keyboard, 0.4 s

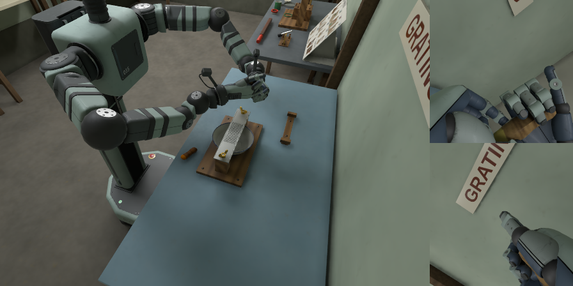R 127 400 648, 51 -27 82, 86 12 -49, 0, tips 54 81 67, 19 45 67, 4 42 63, -10 51 79. L 117 457 615, -67 -21 -71, -70 -13 70, 10, tips 13 -23 104, 13 -53 105, 6 -37 55, -8 -36 49. Base. Camera 751, 1 75 66, 100 -1 0

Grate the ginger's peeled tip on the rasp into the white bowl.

R> f1 thumb -4 2 -1 index 0 -1 -3 middle 0 0 -2 ring 0 -4 -5 L> x10
